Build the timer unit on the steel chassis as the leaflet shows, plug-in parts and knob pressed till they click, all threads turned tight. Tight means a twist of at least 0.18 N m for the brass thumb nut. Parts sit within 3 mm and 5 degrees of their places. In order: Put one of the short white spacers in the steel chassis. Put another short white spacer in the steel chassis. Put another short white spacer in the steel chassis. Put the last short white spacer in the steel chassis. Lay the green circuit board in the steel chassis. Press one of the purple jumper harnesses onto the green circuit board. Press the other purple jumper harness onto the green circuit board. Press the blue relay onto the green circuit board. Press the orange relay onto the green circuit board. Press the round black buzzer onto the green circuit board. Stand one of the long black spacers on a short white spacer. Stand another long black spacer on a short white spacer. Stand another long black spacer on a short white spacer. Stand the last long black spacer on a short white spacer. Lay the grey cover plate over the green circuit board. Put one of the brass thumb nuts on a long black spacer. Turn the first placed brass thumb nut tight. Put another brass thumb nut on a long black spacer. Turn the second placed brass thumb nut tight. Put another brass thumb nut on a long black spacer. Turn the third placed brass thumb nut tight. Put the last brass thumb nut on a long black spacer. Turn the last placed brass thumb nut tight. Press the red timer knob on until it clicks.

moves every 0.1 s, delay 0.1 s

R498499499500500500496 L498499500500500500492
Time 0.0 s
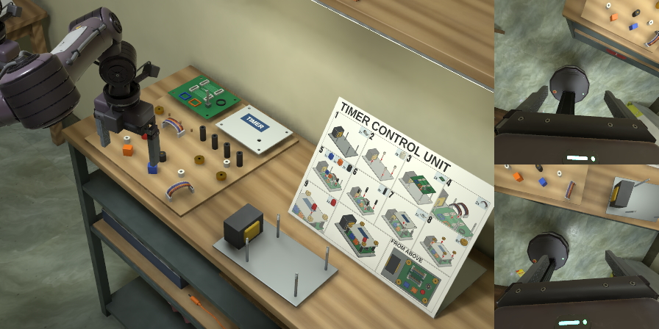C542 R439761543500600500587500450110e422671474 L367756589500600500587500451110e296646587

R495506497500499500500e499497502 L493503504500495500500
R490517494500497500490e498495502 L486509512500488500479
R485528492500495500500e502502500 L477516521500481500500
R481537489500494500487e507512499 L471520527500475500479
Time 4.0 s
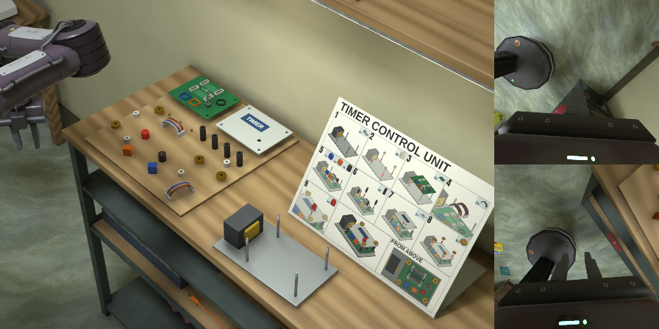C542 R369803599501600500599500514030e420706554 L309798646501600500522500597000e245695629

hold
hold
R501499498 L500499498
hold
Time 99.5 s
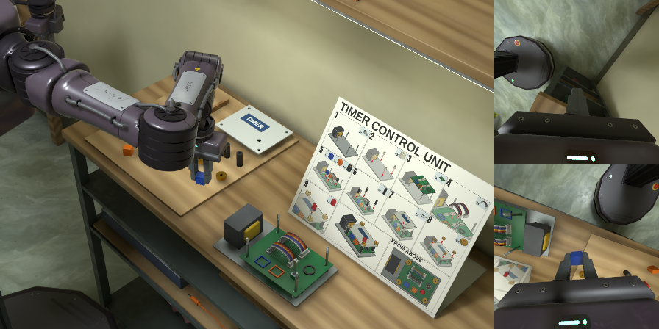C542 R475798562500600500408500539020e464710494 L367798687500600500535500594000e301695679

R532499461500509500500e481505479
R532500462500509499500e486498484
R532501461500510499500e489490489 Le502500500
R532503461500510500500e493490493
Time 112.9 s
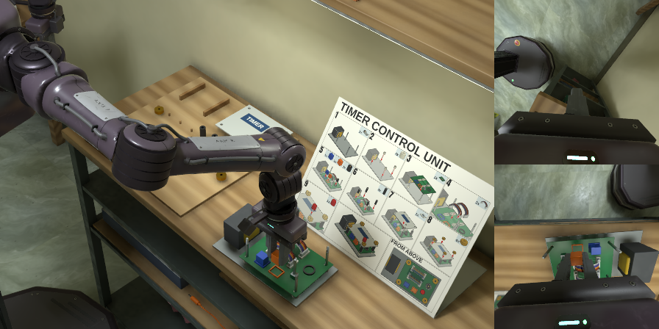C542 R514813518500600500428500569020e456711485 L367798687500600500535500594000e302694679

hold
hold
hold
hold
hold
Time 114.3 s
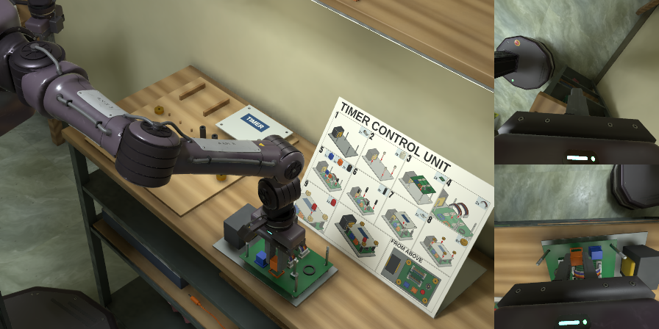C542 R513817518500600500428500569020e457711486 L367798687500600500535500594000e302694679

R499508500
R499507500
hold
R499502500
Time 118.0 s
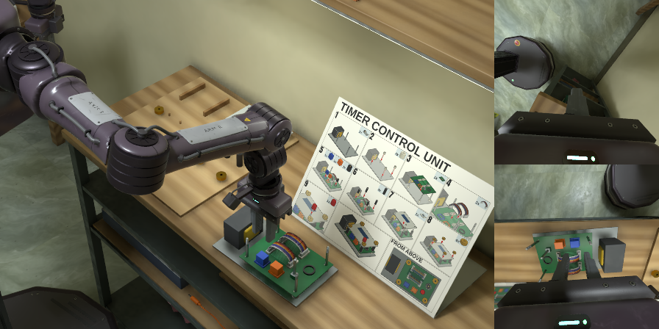C542 R503803532500600500427500569027e454711483 L367798687500600500535500594000e302694679

R468499541e512502513
R468499541500500500503
R469499542
R468500541
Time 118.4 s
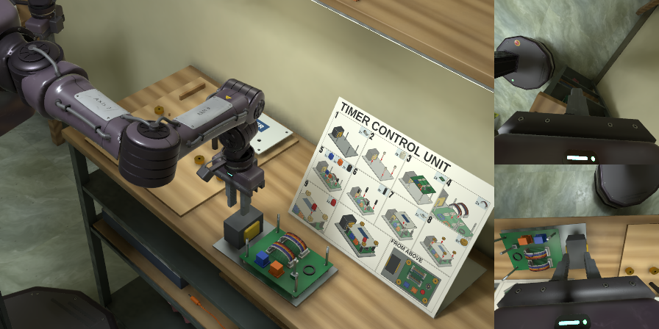C542 R492803548500600500427500569027e458712487 L367798687500600500535500594000e302694679

R468499541
R469499542501500500504
R469499541
R468499540
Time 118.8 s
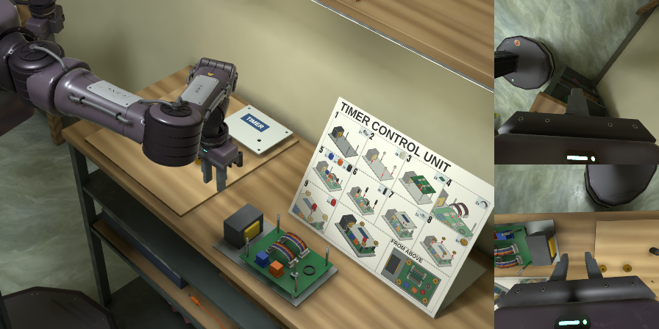C542 R477803570500600500427500569031e470710503 L367798687500600500535500594000e302694679

R468499541e520495547 Le502499500
R469499541
R470499541
R468501541
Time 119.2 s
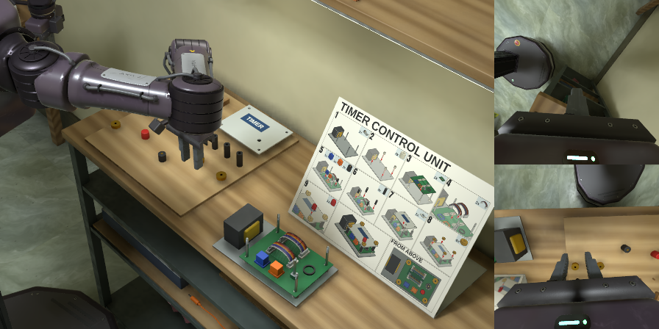C542 R463803588501600500427500569031e477709524 L367798687500600500535500594000e302694679

R469504541
R470508539
R473517535e497506551
R478526529500500500503 Le501504501
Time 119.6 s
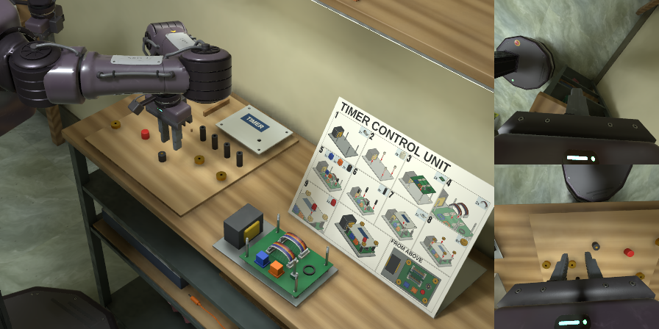C542 R450806607500600500427500569031e478711547 L367798687500600500535500594000e302693679

R487528517
R494524507
R498514501
hold
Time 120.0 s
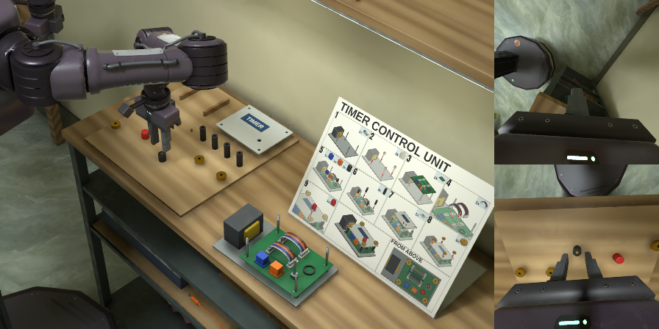C542 R445817614500600499428501569034e476715556 L367798687500600500535500594000e301694679

hold
hold
hold
hold
hold
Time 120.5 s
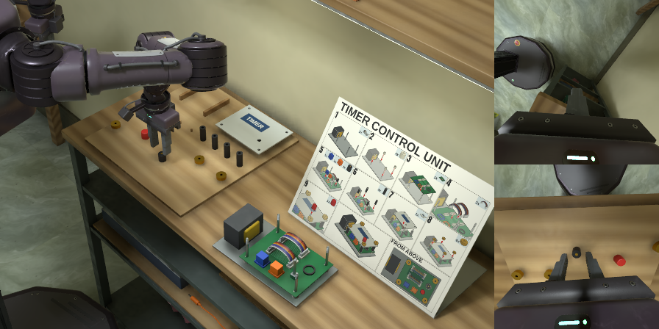C542 R445818614500600500427500569034e476716556 L367798687500600500535500594000e301694679

hold
R501500498
hold
hold
hold
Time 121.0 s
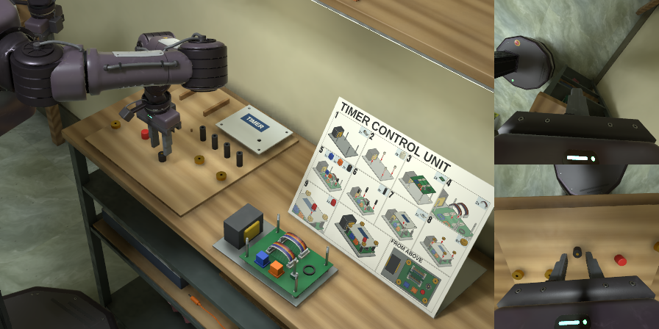C542 R445818613500600500427500569034e476716555 L367798687500600500535500594000e301694679

R499507500
R499514500
R499515499
R500512499501500500465
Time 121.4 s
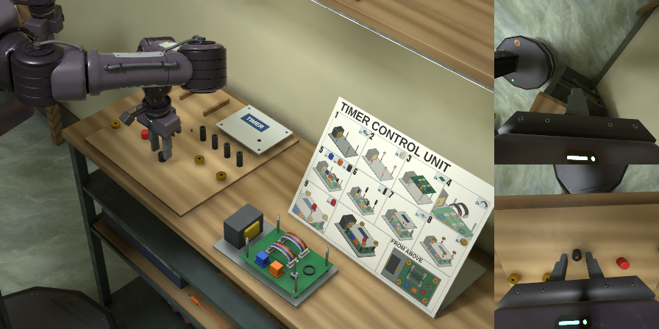C542 R445822614500600500427500569034e476718556 L367798687500600500535500594000e301694679

R499507500
R499502499
hold
hold
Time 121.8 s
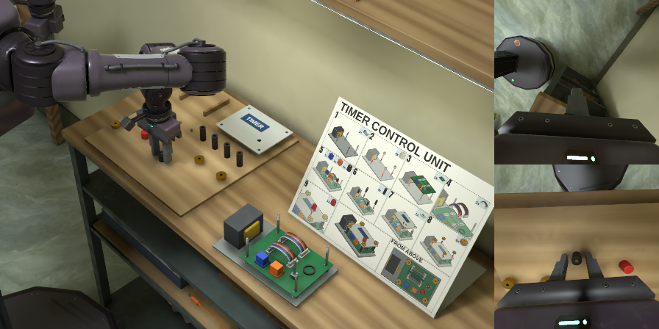C542 R445825614500600500427500569026e476719557 L367798687500600500535500594000e301694679

hold
hold
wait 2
R501486499
R502472496
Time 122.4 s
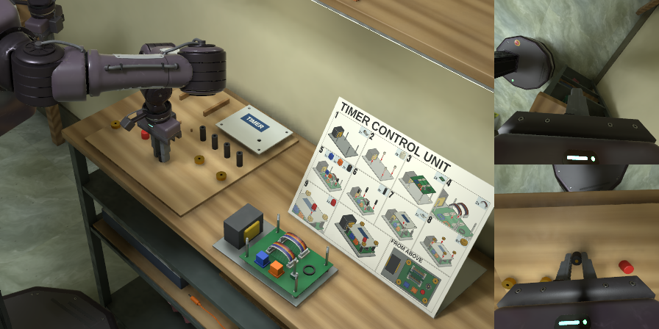C542 R445823614500600501427500569018e476718556 L367798687500600500535500594000e301694679

R509463489
R517462480
R525472471
R532485464e503488456
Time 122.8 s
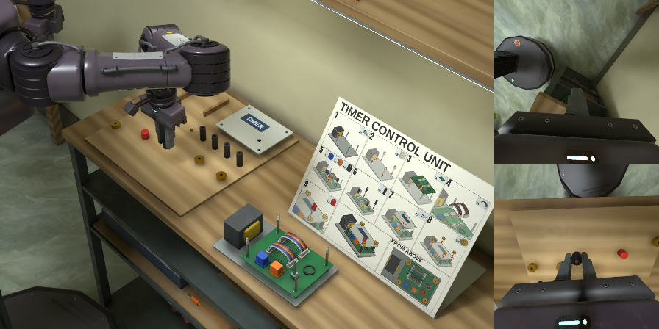C542 R451809608500600501427500569018e478712547 L367798687500600500535500594000e301694679

R535494461
R536498461
R536500460
R535499461
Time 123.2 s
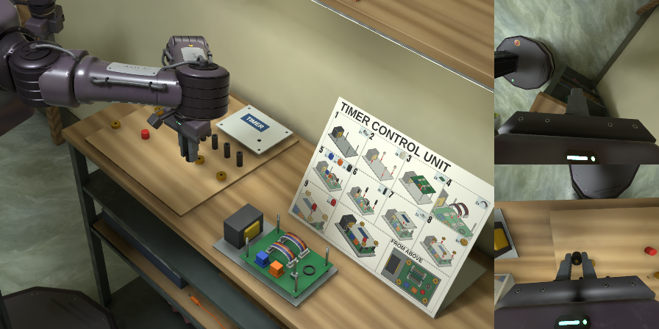C542 R468807588500600501427499569018e476709520 L367798687500600500535500594000e301694679

R535499461
R535499461
R535500461
R535500461
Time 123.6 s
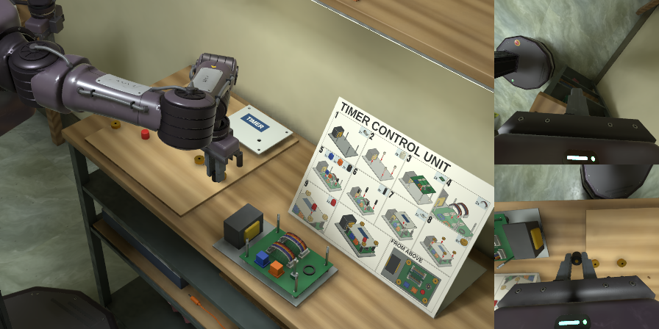C542 R484807571500600501427499569018e470710503 L367798687500600500535500594000e301694679

R535499461
R535499461
R535499461
R535499461
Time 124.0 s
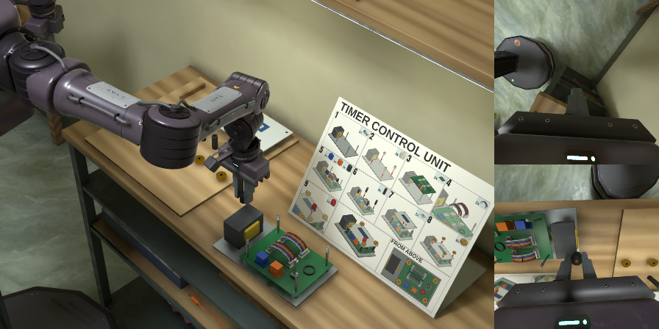C542 R498807555500600501427499569018e465711496 L367798687500600500535500594000e301694679

R535499461
R535499462
R534499462
R534499461
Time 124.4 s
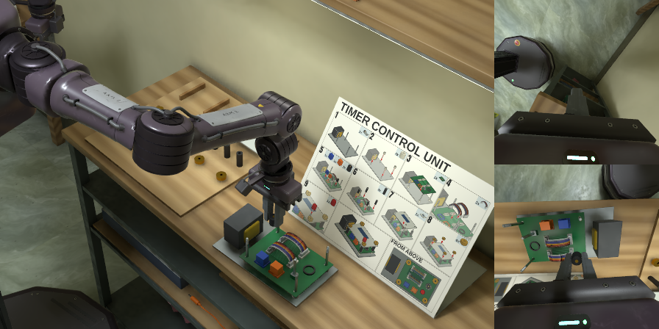C542 R514807538499600501427499569018e463710492 L367798687500600500535500594000e301694679

R534500462
R531502465
R522509475499500499500
R513515485
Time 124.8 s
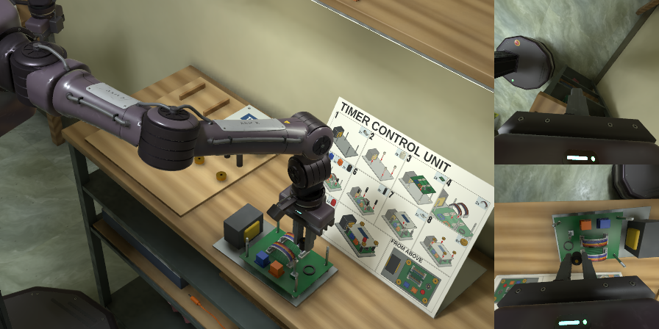C542 R529808522500600501428499569018e465711495 L367798687500600500535500594000e301694679

R505513493
R500509498
R498504500
R498500500
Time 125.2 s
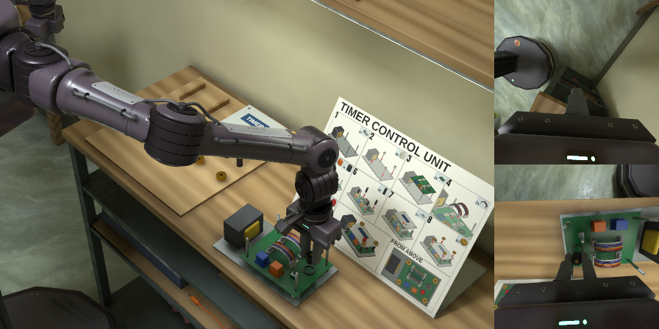C542 R531814519500600500428500569018e467712498 L367798687500600500535500594000e301694679

hold
hold
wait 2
R498499501
R498498502
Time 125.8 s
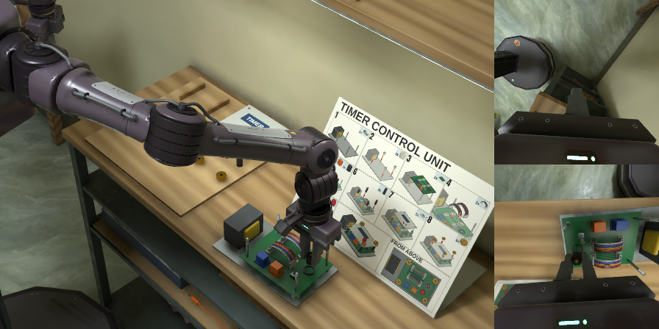C542 R531814519500600500428500569018e467712498 L367798687500600500535500594000e301694679

R498498501
hold
hold
R498509499
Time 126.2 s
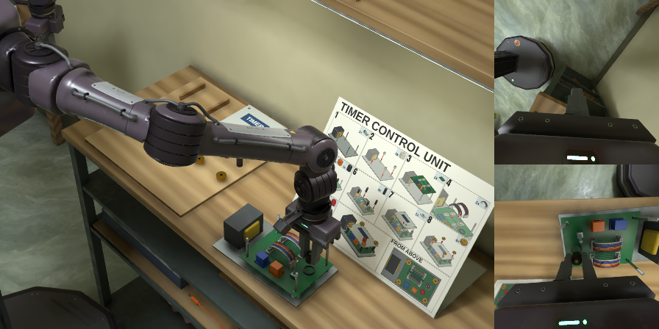C542 R531814519500600500428500569018e467712498 L367798687500600500535500594000e301694679

R498518498
R498517499
R499512500
R499505500501500500500
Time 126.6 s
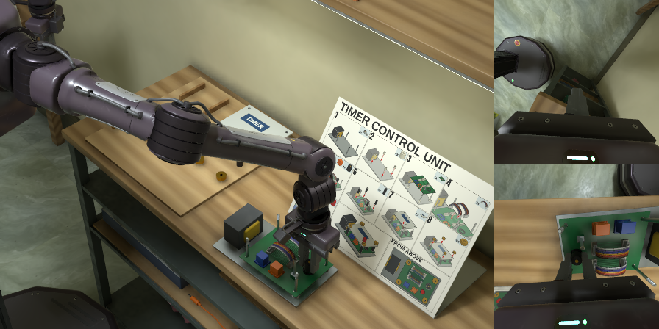C542 R531821519500600500428500569018e469713501 L367798687500600500535500594000e301694679

hold
hold
hold
R498507500
R498513500
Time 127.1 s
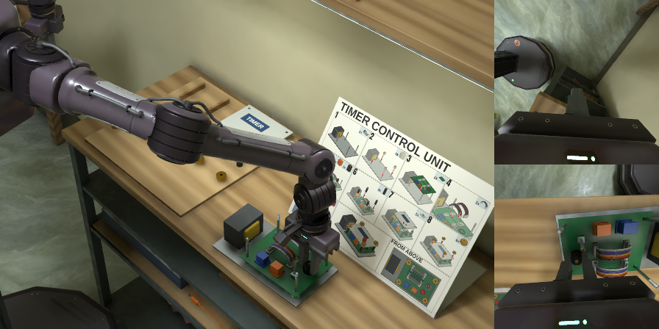C542 R531821519500600501428500569018e469713501 L367798687500600500535500594000e301694679

R498515500
R498516500
R498517500
R498515499
R498506499
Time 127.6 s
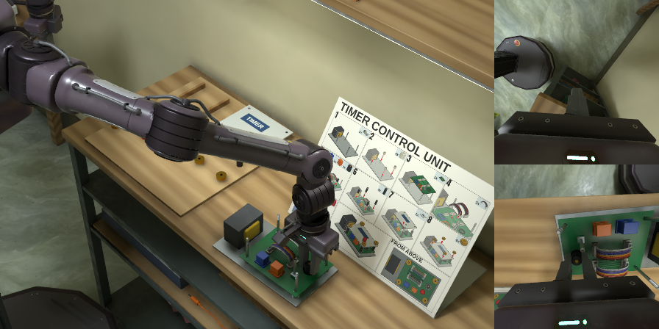C542 R531821519501600501428500569018e469714502 L366798687501600500535500594000e302694679

R498497499
R498496500
hold
R497496500
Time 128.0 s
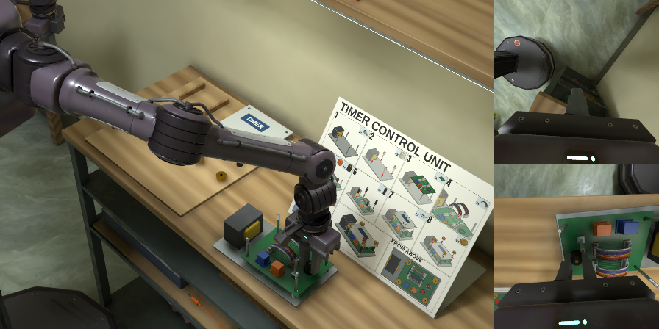C542 R531821519500600501428500569018e468713501 L368798687500600500535500594000e302694679

hold
hold
hold
R498500500
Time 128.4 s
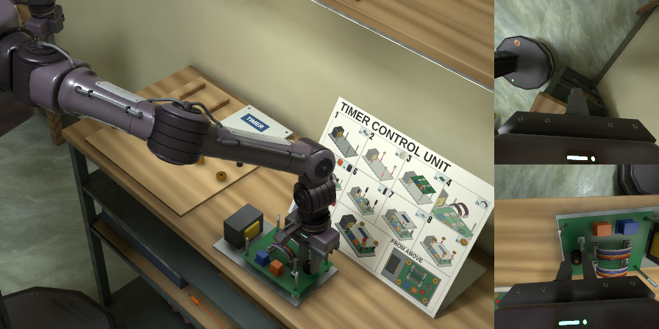C542 R531820519500600501428500569018e468713501 L367798687500600500535500594000e301694679

R498501500500500500510
R498501500500500500508
hold
hold
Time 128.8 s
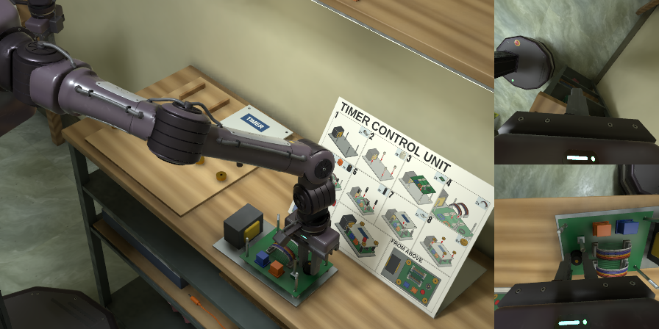C542 R531821519500600501428500569028e468713501 L367798687500600500535500594000e301694679

R499497500
R499486500
R497474502
R492465510500501500500
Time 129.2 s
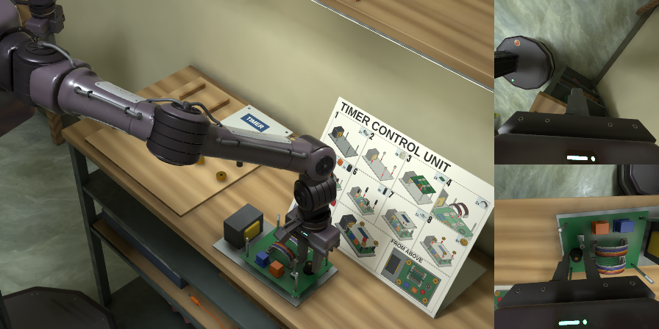C542 R531816520500600501428500569026e467712498 L367798687500600500535500594000e301694679

R487462519
R482471530500502500500
R478484539
R476493544500502500500
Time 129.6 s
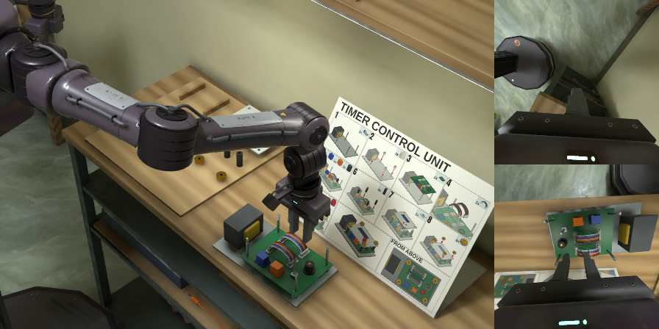C542 R524803532501600501429500571026e464710494 L367798687500600500535500594000e301694679

R475498544
R475499544500502501500
R474499544500502501500
R474499544500502500500
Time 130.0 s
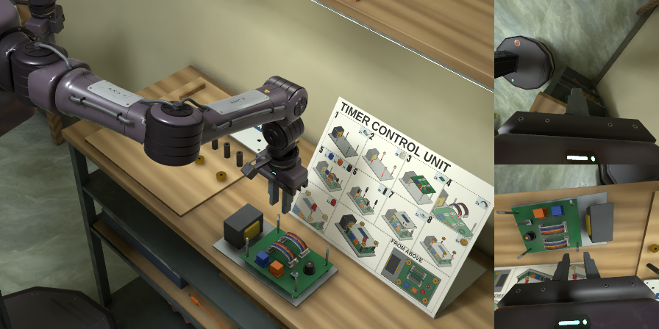C542 R515803550500600500431500573026e466710497 L367798687500600500535500594000e301694679

R474499543
R474499543500502500500e513499525 Le502499500
R475499544
R476498545500502500500
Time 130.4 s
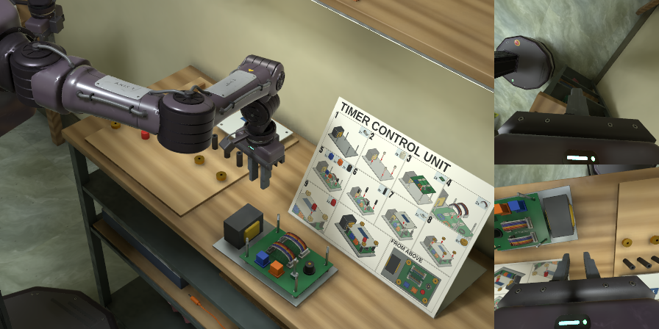C542 R503803572500600500433500575026e473711509 L367798687500600500535500594000e301694679

R474500543500502500503
R474499544
R475499543500502500500
R475499544
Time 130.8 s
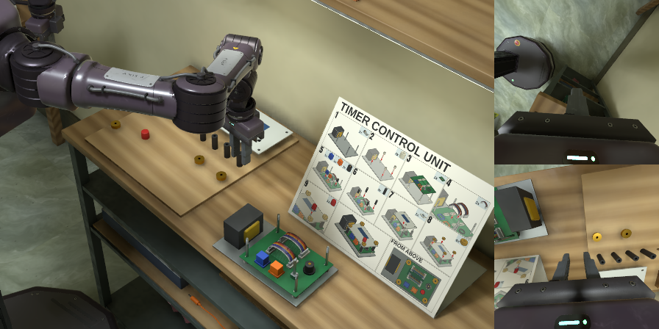C542 R492803592500600500436500577026e477712524 L367798687500600500535500594000e301694679

R475499544501502500500
R474499543e503498544
R475499543500502500500e500493547
R476501543500502500500e497493549
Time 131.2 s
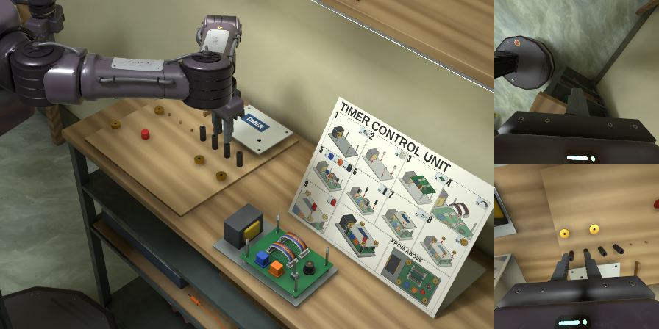C542 R481803612500600500438500578029e478711542 L367798687500600500535500594000e301694679

R475504543500502500500e493497549
R477509540e490502546
R479516535501501500500e489508542
R486520523501501500500
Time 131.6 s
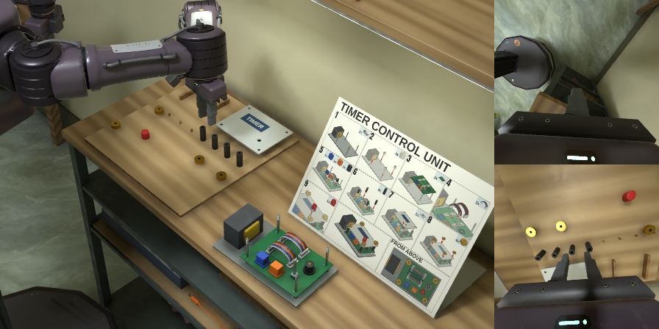C542 R471808630500600500440500580029e475711562 L367798687500600500535500594000e301694679

R493519512501501500500
R497512503500501500500
hold
hold
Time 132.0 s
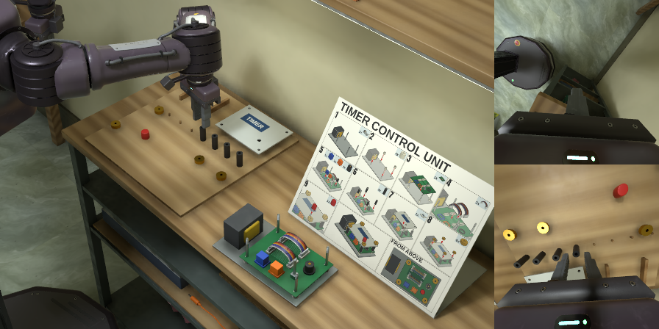C542 R469813634500600500441500581029e473714566 L367798687500600500535500594000e301694679

hold
R500500499
hold
R500505499
R500514499
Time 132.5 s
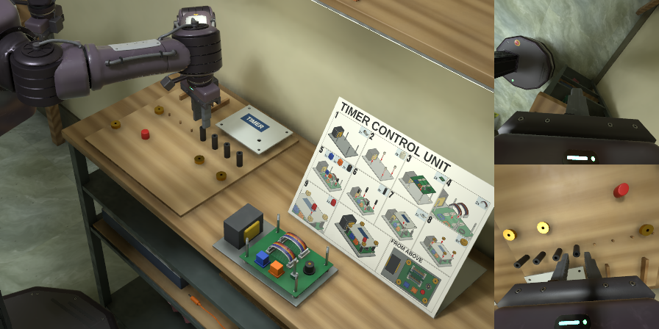C542 R470813634500600500441500581029e473714566 L367798687500600500535500594000e301694679

R500519499
R500518500501500500500
R500513499501500500471
R500506499
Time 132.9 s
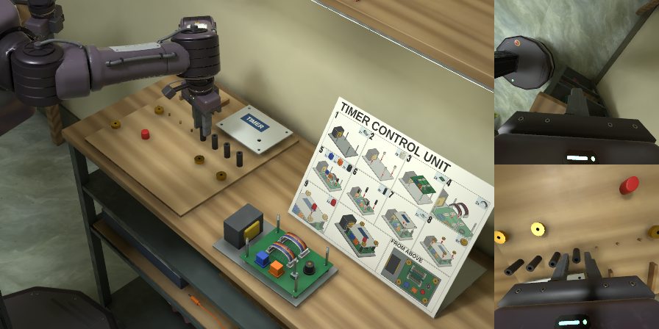C542 R470821634500600500441500581029e472718567 L367798687500600500535500594000e301694679

hold
hold
hold
hold
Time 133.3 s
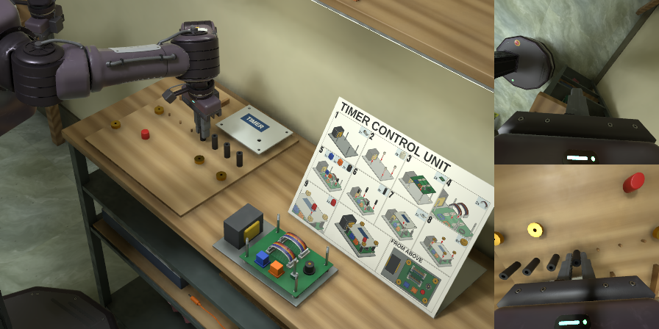C542 R470823634500600500441500581015e472719568 L367798687500600500535500594000e301694679

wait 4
R500500498
hold
R500500498
hold
hold
R500487498
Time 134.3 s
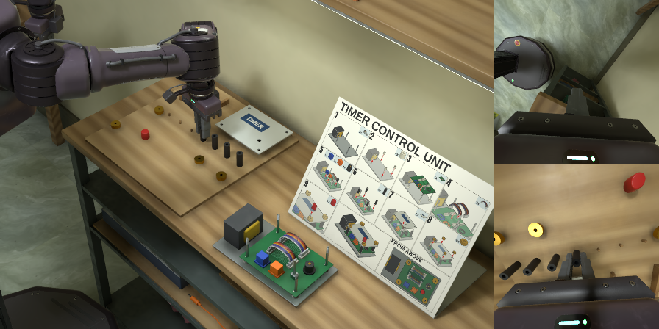C542 R470823634500600501441500581014e472719567 L367798687500600500535500594000e301694679

R501473497
R503461492
R506456486e507477484
R511459477e508471478
